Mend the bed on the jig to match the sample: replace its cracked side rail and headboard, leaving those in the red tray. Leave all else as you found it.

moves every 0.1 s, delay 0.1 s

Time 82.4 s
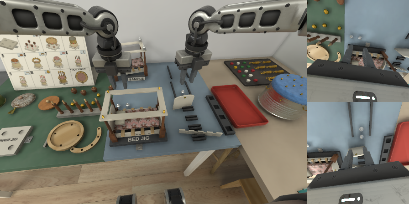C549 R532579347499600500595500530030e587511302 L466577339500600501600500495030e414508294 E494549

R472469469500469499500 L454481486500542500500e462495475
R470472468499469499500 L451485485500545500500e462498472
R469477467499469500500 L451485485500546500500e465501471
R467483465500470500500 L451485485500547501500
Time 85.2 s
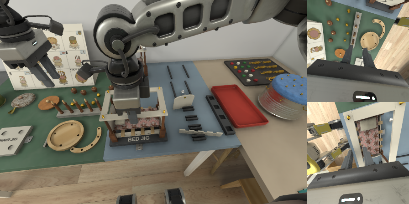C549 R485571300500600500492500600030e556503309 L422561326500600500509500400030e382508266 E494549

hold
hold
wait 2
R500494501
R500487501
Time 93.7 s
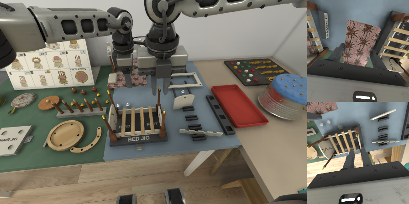C549 R502565316500600500600500509022e574499304 L475585354500600500509500400076e428518300 E494549

R488531495 L500543500
R496538498 L500540500
R499538500 L500534500
R501529500 L500523500
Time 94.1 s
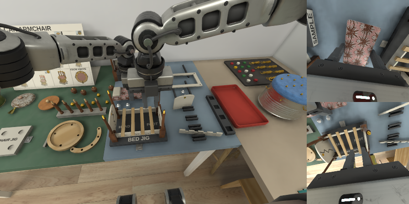C549 R497579314500600500600500509022e567504308 L475603354500600500509500400076e430527301 E494549

R501518500 L500514499
R500508500 L500506499
L500502500
hold
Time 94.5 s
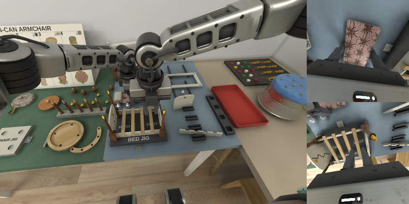C549 R497586314500600500600500509022e566509309 L475609354500600500509500400076e431531301 E494549

hold
R500505500 L501500500500500500520
R500511500 L500499500
R500519500 L500494500
R499523500 L500487500
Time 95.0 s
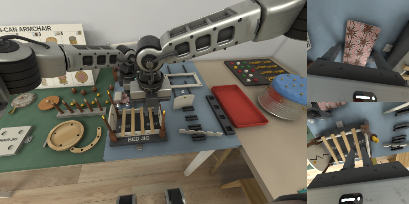C549 R497588314500600500600500509022e565510310 L475609354500600500509500400096e431531301 E494549

R500520501500499500500 L500475500
R500514501 L500464500
R500507500 L499456500
L496452498500500500496
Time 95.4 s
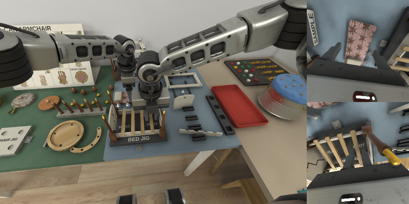C549 R497596314500600500600500510022e564514311 L475598354500600500509500400096e429525301 E494549

L489452494
L482456490500500500492
L472465485
L464474480499500500494
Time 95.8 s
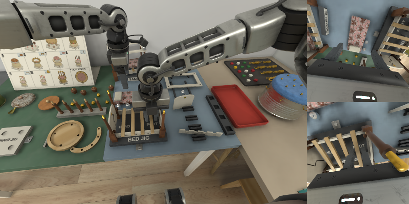C549 R497597314500600500600500510022e564515311 L470578352500600501509501400086e422514298 E494549

L459482478e461485478
L457487477499500500493
L456489477
L456489477500500500494
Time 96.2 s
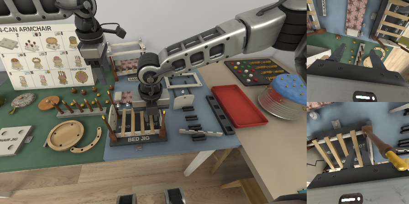C549 R497597314500600500600500510022e564515311 L453569343500600500509500400073e405508289 E494549

L456489476
L457489476499500500495
L461490479
L466491482
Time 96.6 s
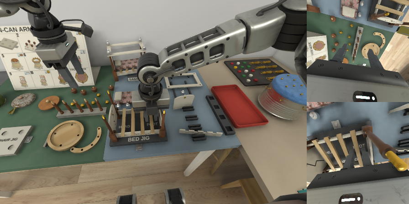C549 R497597314500600500600500510022e564515311 L433564332500600500509500400062e389507275 E494549

L476494487
L485496492
L493498497
L498499500500500500497
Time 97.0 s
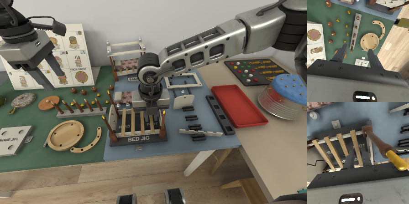C549 R497597314500600500600500510022e564515311 L422561327500600500509500400062e382509267 E494549

L500500500
R500500500500500500478
hold
hold
